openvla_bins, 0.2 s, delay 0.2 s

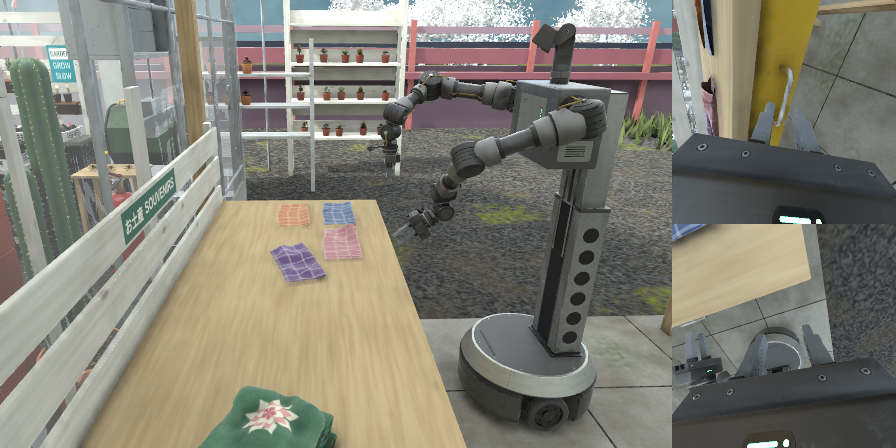R 231 -197 2113, 0 94 35, 5 -35 93, 49. L 247 57 1914, -82 54 17, 57 76 32, 26. Base. Camera 1486, 0 -93 -36

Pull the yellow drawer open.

128 128 128 128 128 128 114 125 130 129 128 128 128 60 128 128 128
